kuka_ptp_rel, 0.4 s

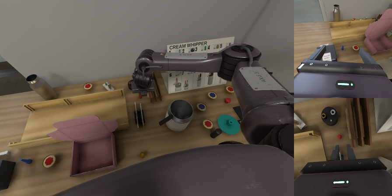R joints 75 33 -93 92 -71 -32 -24, 544 -134 975, 34 -7 -94, -20 -98 0, 24. L joints 7 117 -103 98 71 32 -86, 257 556 1090, 80 -34 -50, -40 -92 -1, 110. Torso joints 869. Base. Head -18 56. Camera 122 -19 1568, 53 -17 -83, -31 -95 0

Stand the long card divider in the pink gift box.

R: PTP_REL {A1 0.02, A2 -0.04, A3 0.07, A4 0.01, A5 -0.07, A6 0.14, A7 0.00}
R: GRIP(21.4)
L: PTP_REL {A1 0.03, A2 -0.06, A3 0.01, A4 -0.10, A5 -0.02, A6 0.02, A7 0.06}
